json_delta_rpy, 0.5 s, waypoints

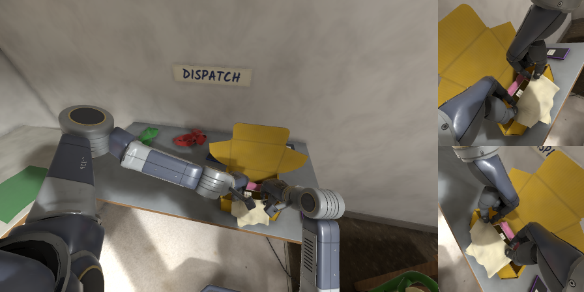R 431 -100 147, 2 8 -100, 89 45 6, 0, tips 17 43 124, 16 59 125, 7 45 63, -10 43 56, -22 41 51. L 440 -7 147, 2 -8 -100, -87 49 -5, 0, tips 15 -35 124, 17 -49 125, 7 -45 63, -10 -43 56, -22 -42 51. Base. Head 10 42. Camera 116 15 683, 73 13 -67, 17 -98 0

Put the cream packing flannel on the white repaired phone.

{"right": {"position": {"x": 79.1, "y": -3.0, "z": -50.0}, "rotation": {"roll": -2.1, "pitch": -11.7, "yaw": 1.5}, "thumb": {"thumb_x": -0.5, "thumb_y": 8.6, "thumb_z": -3.2}, "index": {"index_x": 2.0, "index_y": -10.2, "index_z": -3.7}, "middle": {"middle_x": -0.1, "middle_y": -0.2, "middle_z": 0.7}, "ring": {"ring_x": -0.5, "ring_y": -0.4, "ring_z": -0.6}, "little": {"little_x": 0.6, "little_y": -0.8, "little_z": 0.3}}, "left": {"position": {"x": 79.4, "y": -0.9, "z": -48.0}, "rotation": {"roll": 1.6, "pitch": -11.6, "yaw": -1.8}, "thumb": {"thumb_x": 0.9, "thumb_y": -10.3, "thumb_z": -3.2}, "index": {"index_x": 1.5, "index_y": 9.8, "index_z": -3.8}, "middle": {"middle_x": 0.0, "middle_y": 0.5, "middle_z": 0.7}, "ring": {"ring_x": -0.1, "ring_y": -0.2, "ring_z": -0.3}, "little": {"little_x": 0.5, "little_y": 0.3, "little_z": 0.0}}, "base": {"forward": 0.1, "left": 0.2, "turn_left": 0.0}}
